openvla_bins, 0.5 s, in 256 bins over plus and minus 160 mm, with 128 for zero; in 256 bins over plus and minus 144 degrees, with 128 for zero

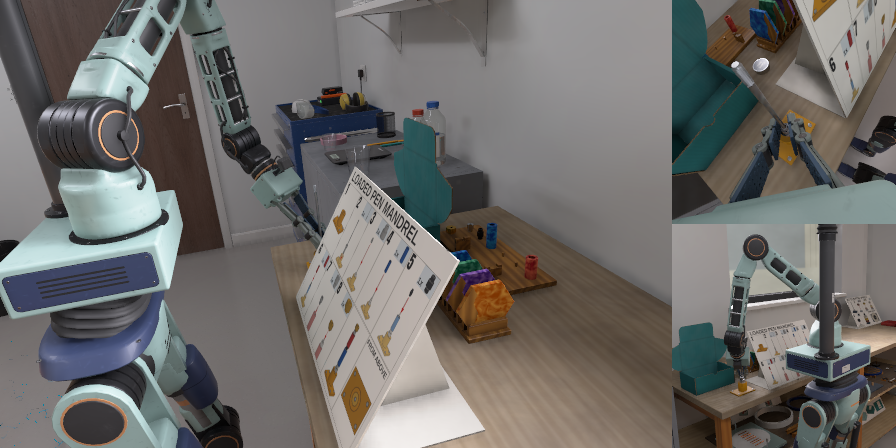R -37 30 1006, 64 77 -2, -51 39 -77, 15. Base. Camera 501, -9 -92 -39

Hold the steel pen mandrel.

128 130 129 128 128 128 54 128 128 128
